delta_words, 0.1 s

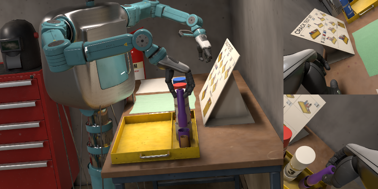R 83 399 1406, 0 100 0, 100 0 -7, 17, tips 15 29 124, 21 62 125, 4 62 125. L 262 462 2135, -1 100 -1, -37 0 93, 18, tips 17 -24 107, 17 -71 108, 6 -44 74. Base. Camera 595, -3 27 96, 99 12 0

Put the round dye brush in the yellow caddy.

R right 0 close 15t501516495i499489496m500493497 L right 34 down 32 away 35 cw 2 open 1t500500500i500500500m500500500
